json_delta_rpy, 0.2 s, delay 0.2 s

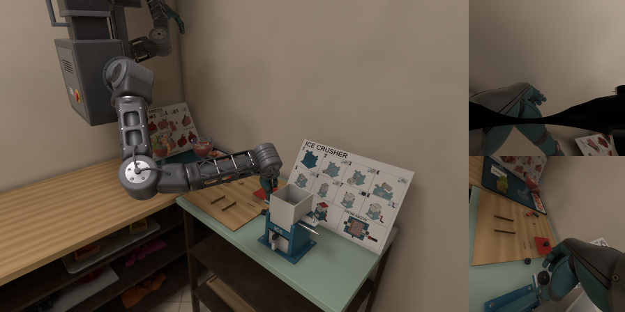R 353 -560 1017, 16 -14 -98, 66 75 0, 37, tips 15 21 124, 24 73 125, 6 73 125, -10 40 66. L 532 393 1544, 0 0 -100, -100 0 0, 96, tips 15 12 123, 21 -106 124, 4 -106 125, -13 -107 122. Base. Camera -262 -1113 1551, 57 70 -42, 77 -63 0

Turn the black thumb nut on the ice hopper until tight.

{"right": {"grip": 0.31, "thumb": {"thumb_x": 0.1, "thumb_y": 3.9, "thumb_z": 0.0}, "index": {"index_x": 0.0, "index_y": -5.1, "index_z": 0.0}, "middle": {"middle_x": 0.0, "middle_y": -4.6, "middle_z": 0.0}}}
